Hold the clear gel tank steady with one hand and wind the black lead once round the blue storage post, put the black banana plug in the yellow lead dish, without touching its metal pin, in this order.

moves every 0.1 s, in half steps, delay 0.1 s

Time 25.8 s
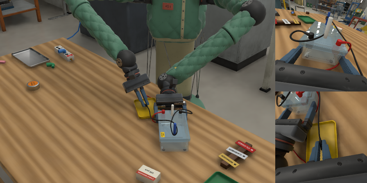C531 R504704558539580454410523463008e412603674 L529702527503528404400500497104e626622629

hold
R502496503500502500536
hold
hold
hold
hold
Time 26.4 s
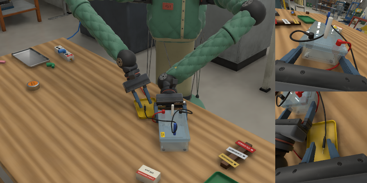C531 R504704558539580454410523464044e412603674 L529702527503528404400500497104e626622629

hold
R501494502 L502494503498500501510
R501480502
R499462503500500500540
R494440506500500500540 L501498502
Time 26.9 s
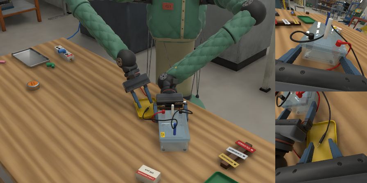C531 R503702558539580454410523464044e411602675 L529702527503528404400500497110e626622629

R488424510500500500540
R480416513498500501540
R475410516498500501523 L503496505
R470416517e478488524 L502494518
R472420516e481490522 L502494532
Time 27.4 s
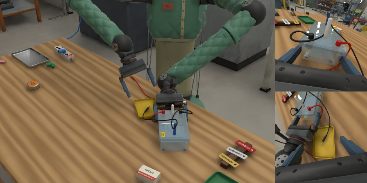C531 R498683561539579453410523464110e404595684 L529702528503528404400500497110e627622629

R477436512e485498514 L502486554
R485454510e493506504 L502474570
R494474506e500510496 L502454573
Re505512490 L503438563
L501426549
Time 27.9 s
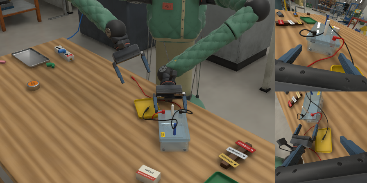C531 R494671563539580453410523464110e401592689 L529695542503528404400500497110e632614631

R501498502 L502426544e505458508
L502438532
L502452522
L503478512
L502490503
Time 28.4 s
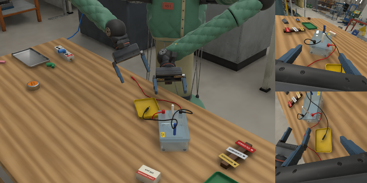C531 R493671563539580453410523464110e401592688 L529681551503528404400500497110e636605633

hold
hold
L502496503
hold
L504496502
hold
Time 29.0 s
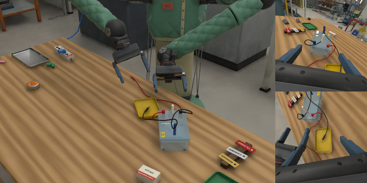C531 R494671563539580453410523464110e401592689 L530680551503528404400500497110e636604634

L504498502
hold
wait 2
R508498487499494503460 L503508493500502500500
R518500469495488508460 L502522484500504500500
R531508444492478513460 L501542473500504500500
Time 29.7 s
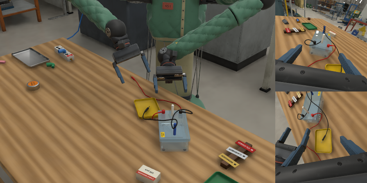C531 R495671560539580454411520460100e403593686 L530683549502528404400500498110e636606633

R540510429488472515460 L502550466500504500500
R544512417485468514460 L500558464
R544508417483468514460 L502552463e472550487
R544508417483468514473 L503548460e468548487
R544506417483468514500 L502538456e469546489
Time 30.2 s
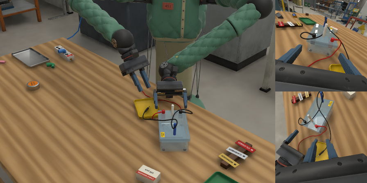C531 R505675539541580455423503436020e416605671 L529697539500528404400500500110e632616631

R545510416482468512500 L501528454e473542491
R544512417479468511500 L501514454e474534493
R545520423479468509500 L504502459
R544524431479470509500 L503500467498500501480
R537528450483476506500 L502498482
